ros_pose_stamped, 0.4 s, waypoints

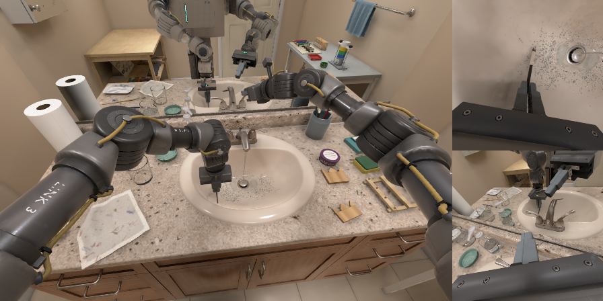R 832 -136 1088, 75 47 -47, 53 -85 0, 0. L 572 -3 824, 7 0 -100, 4 -100 0, 5. Base. Head -5 44. Camera 131 -7 1463, 71 -6 -70, -8 -100 0
right_pose: {position: {x: 0.8320, y: -0.1362, z: 1.0881}, orientation: {x: -0.824, y: -0.237, z: -0.495, w: 0.143}}
right_gripper: {position: 0.0000}
left_pose: {position: {x: 0.5719, y: -0.0032, z: 0.8236}, orientation: {x: -0.999, y: -0.019, z: -0.034, w: 0.000}}
left_gripper: {position: 0.0049}
base: {forward: 0.0000, left: 0.0000, turn_left: 0.000}
head: {pan: -0.079, tilt: 0.776}

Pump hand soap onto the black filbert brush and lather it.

right_pose: {position: {x: 0.8324, y: -0.1358, z: 1.0878}, orientation: {x: -0.824, y: -0.237, z: -0.495, w: 0.143}}
right_gripper: {position: 0.0004}
left_pose: {position: {x: 0.5999, y: 0.0051, z: 0.8263}, orientation: {x: -0.999, y: -0.019, z: -0.034, w: 0.000}}
left_gripper: {position: 0.0000}
